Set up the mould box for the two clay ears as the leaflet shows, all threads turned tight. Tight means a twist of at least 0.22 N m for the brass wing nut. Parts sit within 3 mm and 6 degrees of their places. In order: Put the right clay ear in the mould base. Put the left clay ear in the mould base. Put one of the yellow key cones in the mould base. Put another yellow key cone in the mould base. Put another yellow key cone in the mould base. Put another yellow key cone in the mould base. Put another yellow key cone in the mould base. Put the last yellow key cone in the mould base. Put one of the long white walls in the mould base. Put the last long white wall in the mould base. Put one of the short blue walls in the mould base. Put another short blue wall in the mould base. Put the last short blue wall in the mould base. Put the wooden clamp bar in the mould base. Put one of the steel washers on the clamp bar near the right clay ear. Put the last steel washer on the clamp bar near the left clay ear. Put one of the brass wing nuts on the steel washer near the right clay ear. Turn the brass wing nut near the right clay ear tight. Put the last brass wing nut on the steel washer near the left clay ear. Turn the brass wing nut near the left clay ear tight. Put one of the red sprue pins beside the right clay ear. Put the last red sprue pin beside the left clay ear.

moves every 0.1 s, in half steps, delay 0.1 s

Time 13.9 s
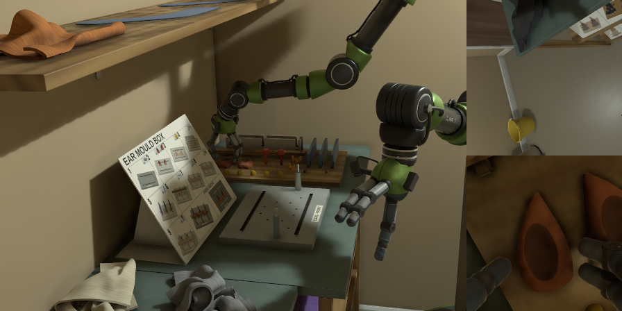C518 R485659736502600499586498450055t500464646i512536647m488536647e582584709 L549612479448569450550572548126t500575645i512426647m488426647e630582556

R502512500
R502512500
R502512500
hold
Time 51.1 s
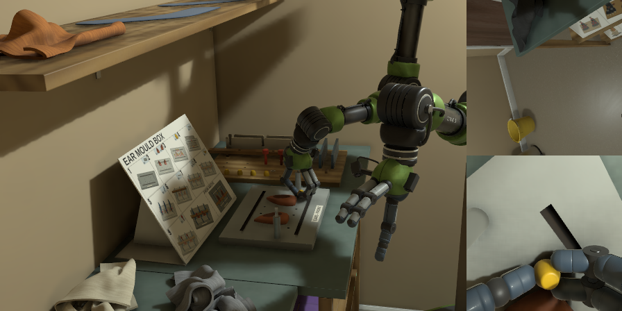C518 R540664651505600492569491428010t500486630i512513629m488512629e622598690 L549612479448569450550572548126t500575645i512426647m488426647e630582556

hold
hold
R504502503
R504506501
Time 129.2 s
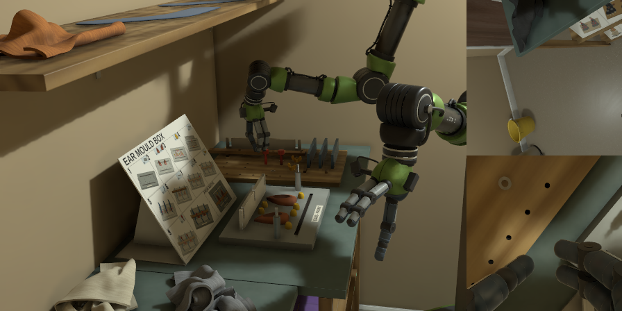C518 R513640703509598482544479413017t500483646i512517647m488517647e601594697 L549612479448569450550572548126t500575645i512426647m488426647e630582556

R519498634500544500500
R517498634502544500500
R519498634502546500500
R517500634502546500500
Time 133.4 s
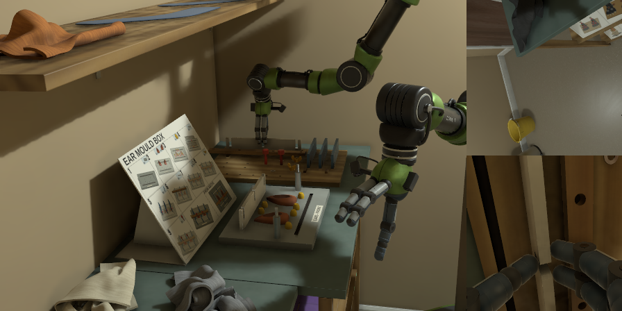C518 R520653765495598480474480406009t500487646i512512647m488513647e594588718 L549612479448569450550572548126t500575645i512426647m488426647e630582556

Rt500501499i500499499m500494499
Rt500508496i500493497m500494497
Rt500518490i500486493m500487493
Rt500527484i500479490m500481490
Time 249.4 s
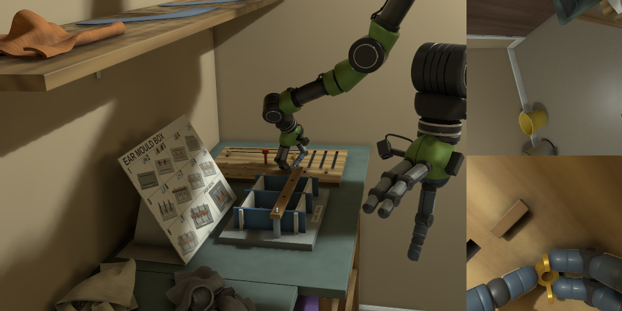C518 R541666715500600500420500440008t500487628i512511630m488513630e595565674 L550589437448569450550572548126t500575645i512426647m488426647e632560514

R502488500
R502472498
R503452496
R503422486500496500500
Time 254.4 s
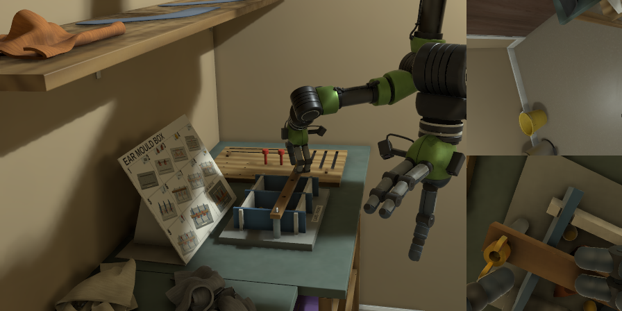C518 R538645657499600509524509403043t500470629i512530630m488530631e627576654 L551589437448569450550572548126t500575645i512426647m488426647e632560514

R525502539
R541502528500500502500t500498501
R549500508t500497501
R549500489500498500500
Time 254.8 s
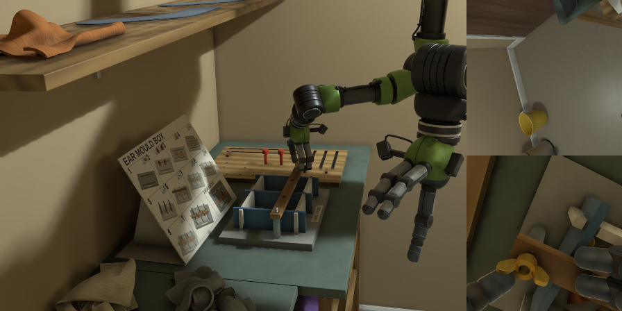C518 R541645663498600509524509403044t500469629i512530630m488530631e630576655 L550589437448569450550572548126t500575645i512426647m488426647e632560514

R536500470
R518500459500498500500t500501500
R494500456500498500500
R477500463t500503499
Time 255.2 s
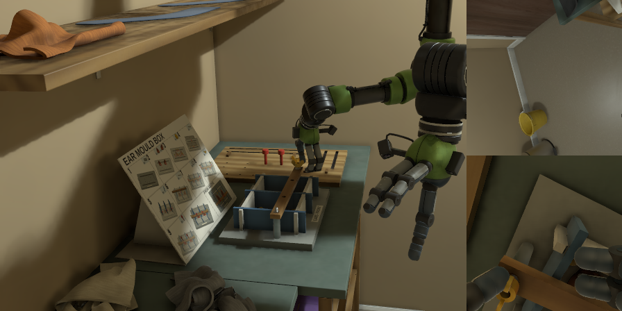C518 R547645658498600509526509404048t500465630i512530630m488530631e636576656 L551589437448569450550572548126t500575645i512426647m488426647e632560514

R461498478500496500500t500504499
R450498496t500504499
R456498518500494500500
R467500534
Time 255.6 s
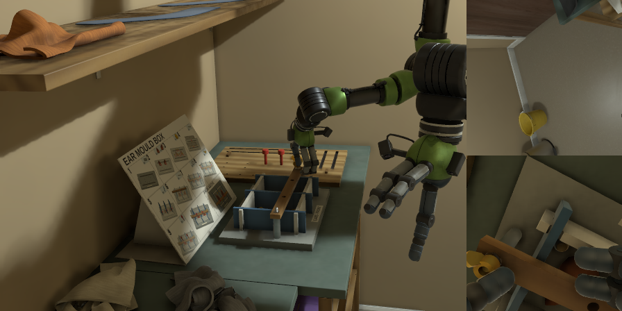C518 R542645655498600509527509404043t500471629i512530630m488530631e631576654 L551589437448569450550572548126t500575645i512426647m488426647e632559514

R489500547498494500500
R511502549498494500500t500497501
R531500541498494502500
R544500527500494502500t500496502
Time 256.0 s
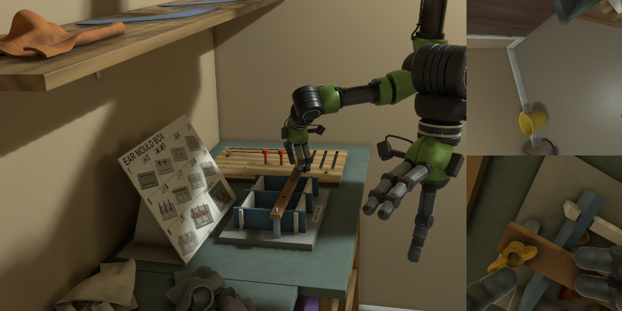C518 R539645660498600509530509405041t500472628i512530630m488530631e629576654 L550589436448569450550572548126t500575645i512426647m488426647e632559514

R550500506500494500500
R548500485500494500500t500498501
R533500468500494500500
R516500458500494500500
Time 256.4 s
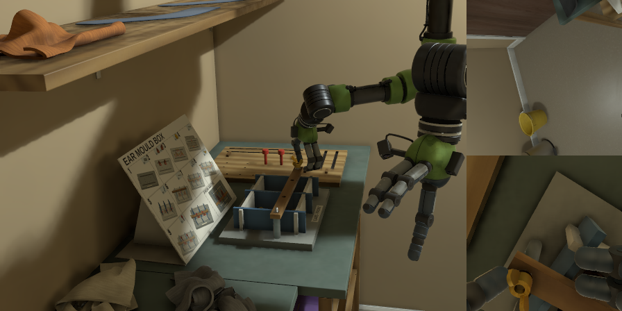C518 R546645662497600508533509406047t500466631i512530630m488530631e637576656 L550589437448569450550572548126t500575645i512426647m488426647e632560514

R494500458500494500500t500502499
R476500465500492500500t500504499
R461500480500492500500
R449498498498490502500t500504499
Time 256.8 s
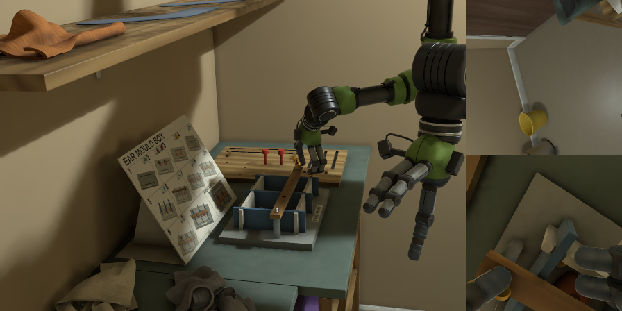C518 R546646656497600509536509407045t500468630i512530630m488530631e637576656 L551589437448569450550572548126t500575645i512426647m488426647e632559514

R457500520498490500500t500502499
R470500537500490500500
R493502547500490500500t500498501
R513500549500490500500t500496501
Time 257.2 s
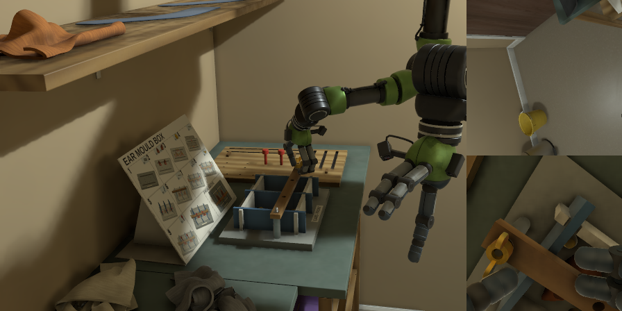C518 R539646658497600509541509409041t500472628i512530630m488530631e632576655 L550589436448569450550572548126t500575645i512426647m488426647e632559514

R535500539500490500500
R546500525500490500500t500496501
R550500504500490500500t500497501
R546500484500490502500
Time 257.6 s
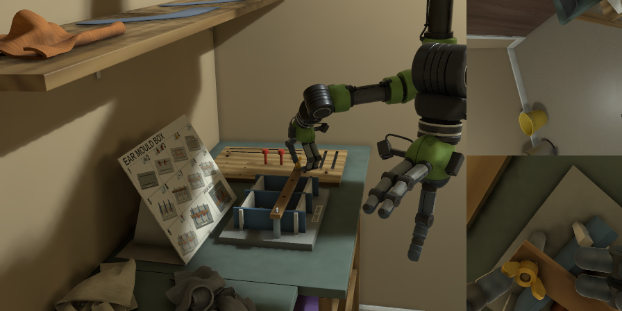C518 R544646664496600508547509412045t500468629i512530630m488530631e638576656 L550589437448569450550572548126t500575645i512426647m488426647e632560514

R533500468500490502500
R516500458500490500500
R494502460500488500500t500503500
R474500466498488500500t500504499
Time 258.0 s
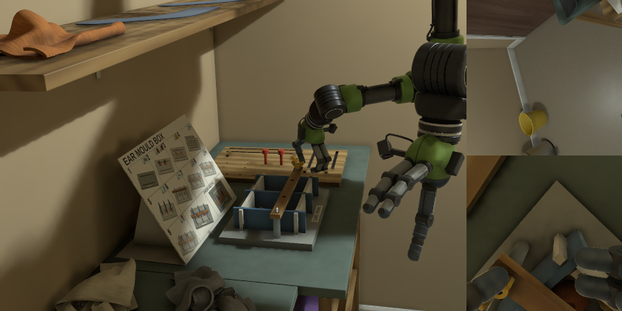C518 R549646659496600508552509415048t500465630i512530630m488530631e644576657 L550589437448569450550572548126t500575645i512426647m488426647e632559514

R459500482498486502500t500505499
R455502501498486500500
R459500523500486500500
R474502540500486500500
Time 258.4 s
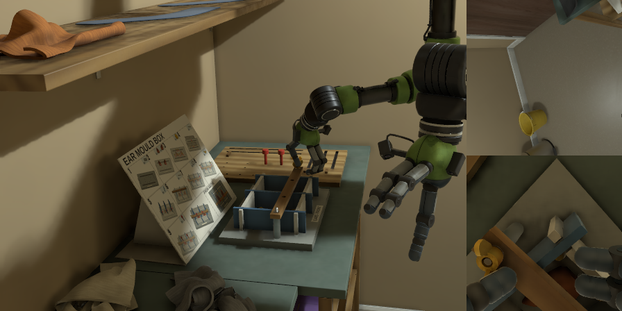C518 R543646656495600507557509419041t500472628i512530630m488530631e640576657 L551589437448569450550572548126t500575645i512426647m488426647e632559514

R496500550500486500500t500497501
R519500550500486500500
R537500538500486500500t500496502
R549500522500486500500
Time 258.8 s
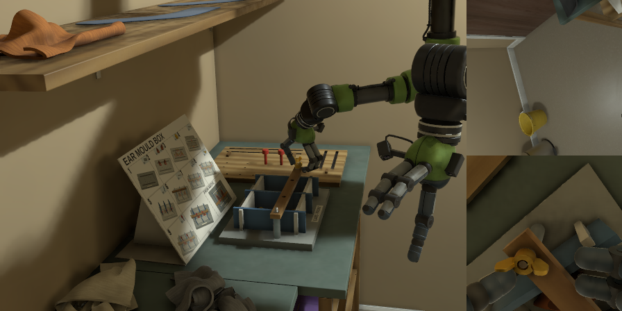C518 R542646663494600507564509424043t500470629i512530630m488530631e640576656 L550589436448569450550572548126t500575645i512426647m488426647e632559514

R551500502500486500500t500498501
R546500482500486500500
R529500467500484500500
R512500460500484500500t500503499
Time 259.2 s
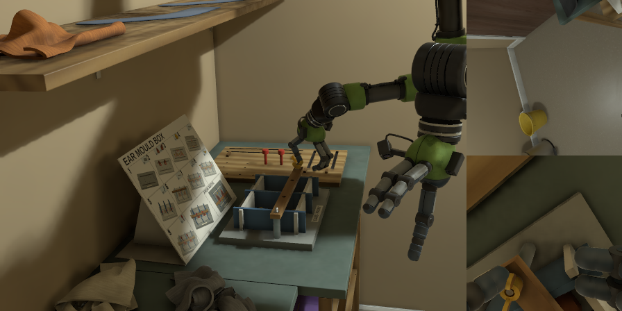C518 R549646663494600507570509429048t500465631i512530630m488530631e649575657 L550589437448569450550572548126t500575645i512426647m488426647e632560514

R491500462498484500500
R472502468498484500500t500505498
R458502488500482500500
R456500506500482500500
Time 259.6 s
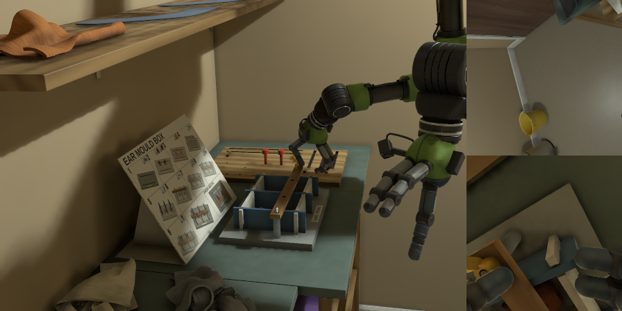C518 R549646658494600506575509434045t500468630i512530630m488530631e649575658 L551589437448569450550572548126t500575645i512426647m488426647e632559514

R466500526500482500500
R482500539498482500500t500497501
R495502536t500497502
Rt500496502
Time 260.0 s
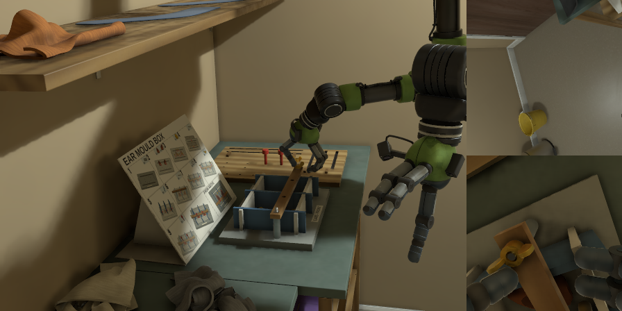C518 R543646661493600505582509443041t500472628i512530630m488530631e646576657 L550589436448569450550572548126t500575645i512426647m488426647e632559514

R502500513500498500500t500496502
Rt500496501
hold
hold
R501500506498498500500t500509500i500492500m500492500
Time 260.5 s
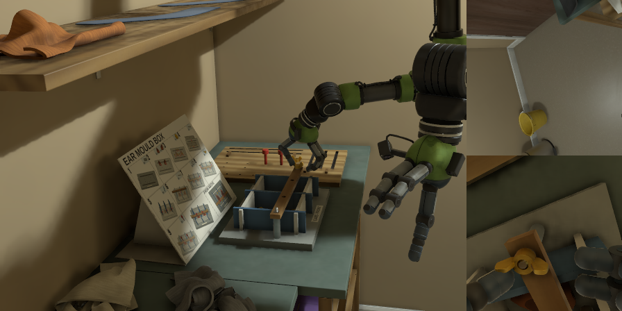C518 R542646663493600505583509445044t500469630i512530630m488530631e646576656 L551589436448569450550572548126t500575645i512426647m488426647e632559514

R499500506498496498500t500512500i500488500m500488500
R498500508497496495500t500512500i500488500m500488500
R499500506497496495500t500504499i500498500m500499500
R501500506497496495500t500501498i500502499m500502499
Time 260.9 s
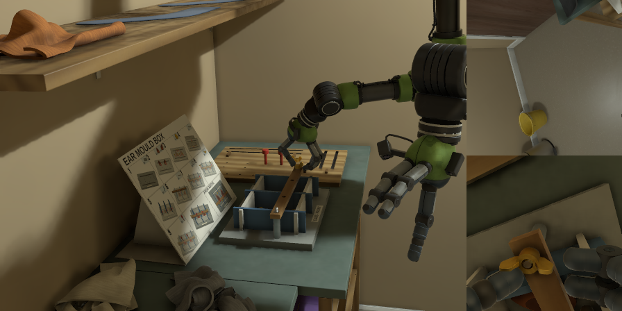C518 R542646663494600504584508447026t500477630i512520631m488520631e645576656 L550589437448569450550572548126t500575645i512426647m488426647e632559514

R501500506497494495500t500501498i500502499m500502499
R498498508497494495500t500503498i500498499m500497499
R497498507497494495500t500504499
R497498507497496495500
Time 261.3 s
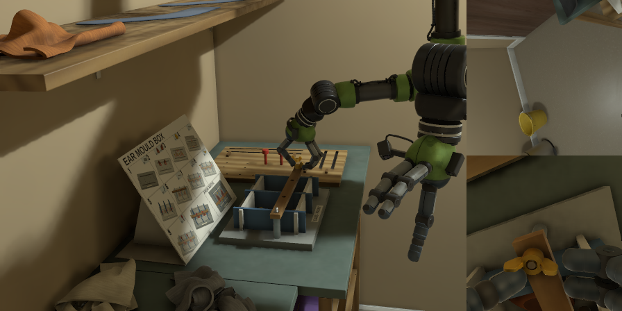C518 R541646664496600503586505450025t500479628i512521630m488521630e644576656 L550589437448569450550572548126t500575645i512426647m488426647e632560514

R497498507497496495500t500503499i500498500m500498500
R497498507497494495500t500503499i500497500m500497500
R495498507t500503499i500496499
R497498506498496498500t500503499i500496499m500497499
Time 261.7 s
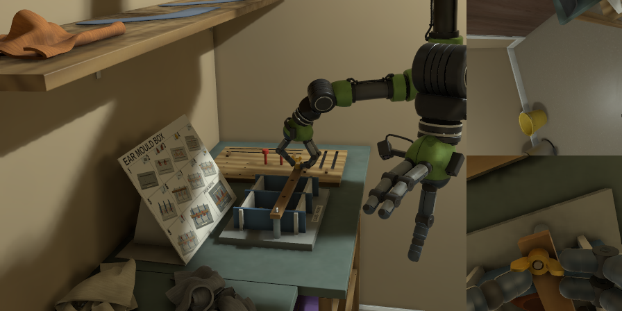C518 R540646664499600501588501452018t500483627i512519630m488517630e642576655 L550589437448569450550572548126t500575645i512426647m488426647e632559514

Rt500503499i500496499m500497499
Ri500496499
Rt500502500m500498500
Rt500502500i500497499m500498500
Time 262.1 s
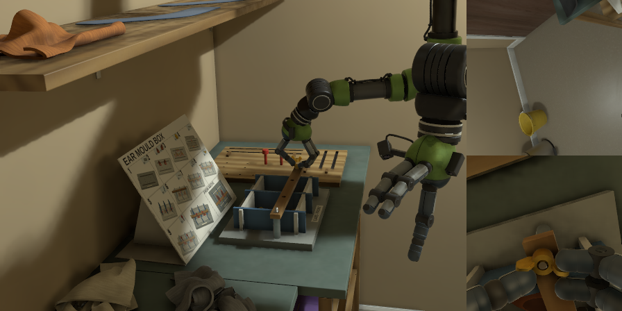C518 R540646665500600500589500454012t500486627i512516629m488514629e641576655 L550589437448569450550572548126t500575645i512426647m488426647e632559514

R502498502t500502500i500497500
Rt500503499i500496499m500498500
hold
R501500504t500502499i500497499
Rt500501500i500498500
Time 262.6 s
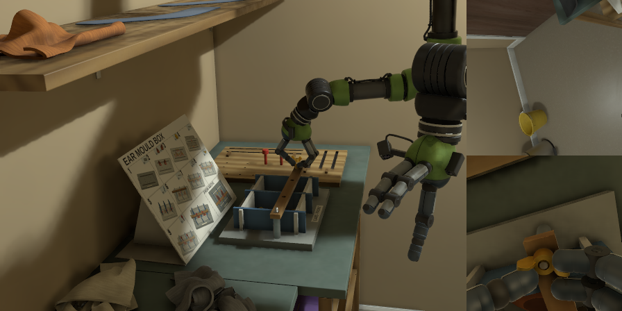C518 R540646665500600500589500454009t500487627i512514629m488512629e641576655 L550589437448569450550572548126t500575645i512426647m488426647e632559514

Rt500500501m500501501
Ri500499500
Ri500499500
Rt500500501m500501501
Rt500499501m500502501
R502500502500510500500m500501501
R502500502500524500500i500499500
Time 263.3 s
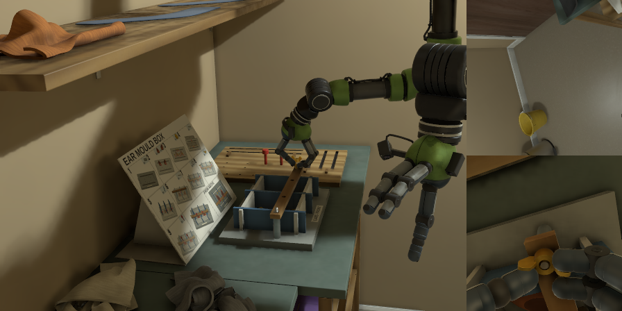C518 R540646665500600500589500454010t500487629i512514630m488513630e641576655 L551589437448569450550572548126t500575645i512426647m488426647e632559514

R501500504500538500500t500498500m500501500
R499500504500548500500i500500501
R499500504500550500500
R499500506500552500500t500499501
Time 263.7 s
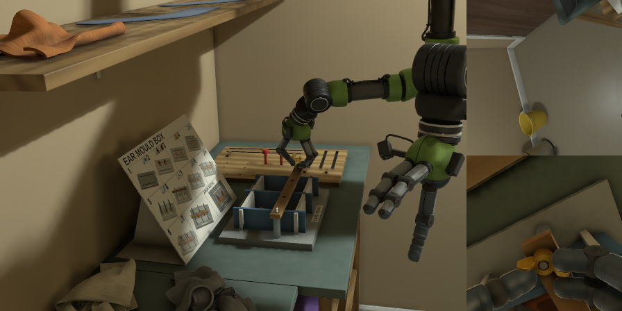C518 R540646665500600501577500436011t500486628i512514630m488514630e639576655 L550589437448569450550572548126t500575645i512426647m488426647e632559514

R499500506500550500500
R499500506500550500500
R501500504500550500500
R501500504500552500500
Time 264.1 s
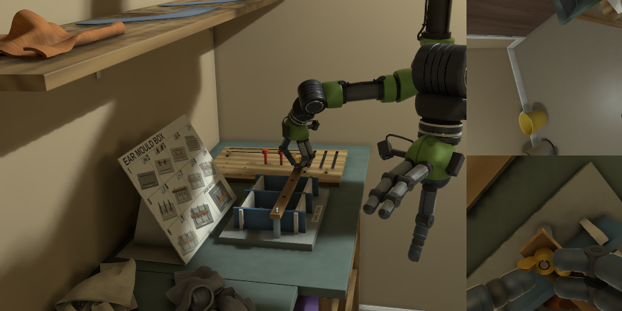C518 R539646665500600501556500417011t500486629i512514631m488514630e635576655 L550589437448569450550572548126t500575645i512426647m488426647e632559514

R501500504500548500500
R501500504500540500500
R501500504500532500500
R501500504500530500500
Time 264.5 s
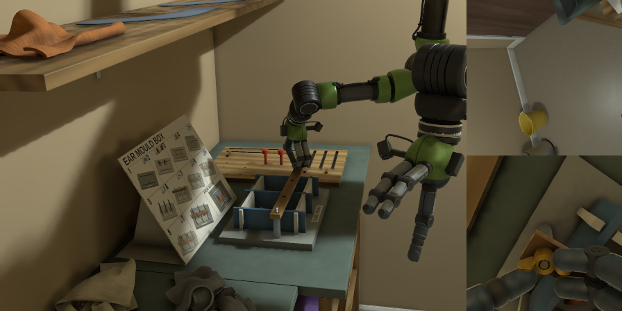C518 R539646666500600501533501406012t500486629i512514631m488514630e631576655 L550589437448569450550572548126t500575645i512426647m488426647e632559514

R501500504498528500500
R501500504498528500500
R501500504500526500500
R501500504500520500500
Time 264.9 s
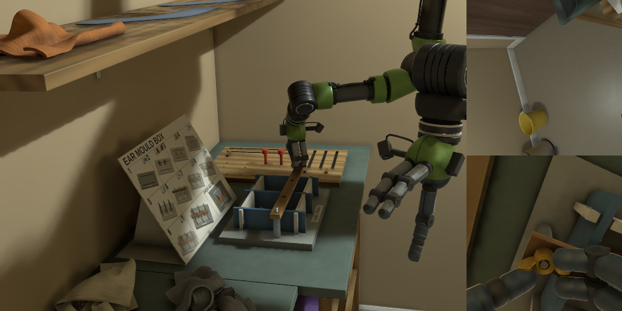C518 R539646666500600500518500402012t500486629i512514631m488514630e628576655 L551589437448569450550572548126t500575645i512426647m488426647e632560514

R502500502500514500500
R502500502500512500500
R502500502500510500500
R502500502500510500500
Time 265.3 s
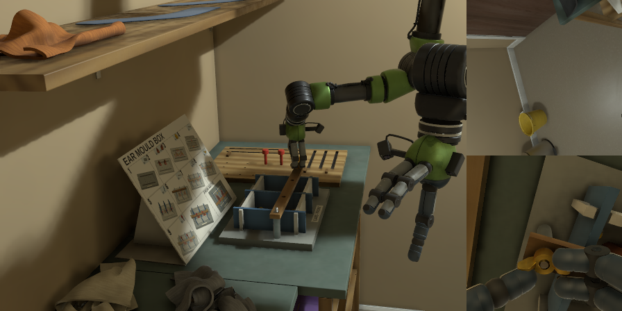C518 R539646666500600501510500400012t500486629i512514631m488514630e626576655 L550589437448569450550572548126t500575645i512426647m488426647e632560514

R502500502500510500500
R502500502500512500500
R502500502500512500500
R502500502500512502500
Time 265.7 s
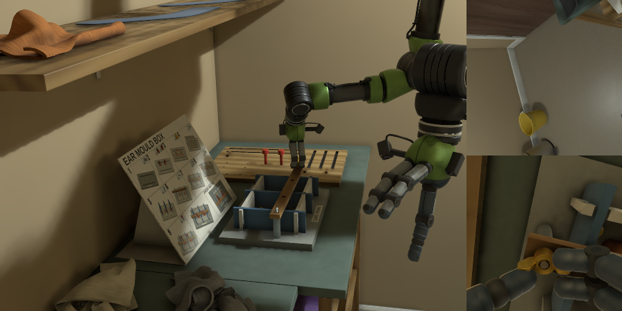C518 R539646666501600501505501400012t500486629i512514631m488514630e625576655 L550589437448569450550572548126t500575645i512426647m488426647e632560514

R502500502500510502500
R502500502500510500500
R502500502498510500500
R502500502498512500500
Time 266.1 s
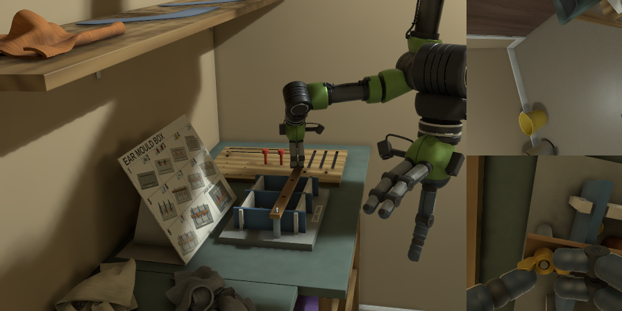C518 R539646666500600501500501400012t500486629i512514631m488514630e624576655 L550589437448569450550572548126t500575645i512426647m488426647e632560514

R501500504500512500500
R502500502500512500500
R502500502500512500500
R502500502500510502500
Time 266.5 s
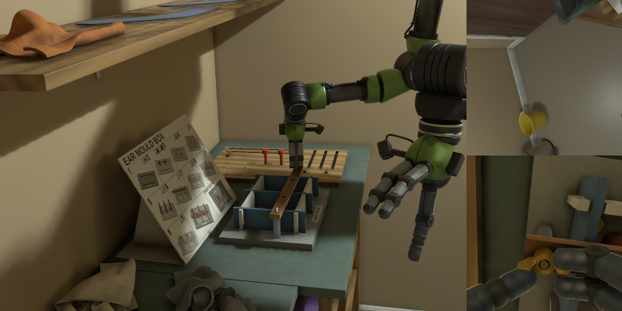C518 R539646666501600500494501400012t500486629i512514631m488514630e623576655 L550589437448569450550572548126t500575645i512426647m488426647e632560514

R502500502500510502500
R502500502500512500500
R502500502500512500500
R502500502500500500500
